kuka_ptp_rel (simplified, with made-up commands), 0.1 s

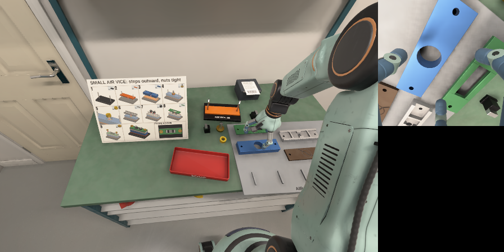R joints 18 30 110 3 36 -21, 440 -148 84, 0 0 -100, 100 0 0, 97, tips 0 -57 147, 49 28 147, -49 28 147. Torso joints 315. Base. Head -5 52. Camera 43 203 700, 61 -5 -79, -9 -100 0

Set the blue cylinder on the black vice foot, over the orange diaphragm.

PTP_REL {A1 0.10, A2 0.04, A3 0.06, A4 0.10, A5 0.04, A6 -0.20}
GRIP(97.3)
